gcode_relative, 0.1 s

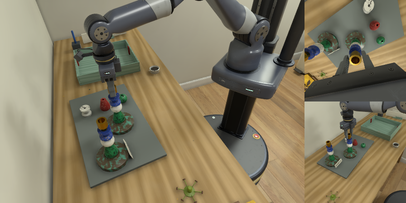R 616 -279 198, 0 0 -100, -64 -77 0, 39. Base. Camera 982 221 663, -57 -49 -66, -61 79 -6

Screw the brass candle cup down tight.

G4 P0
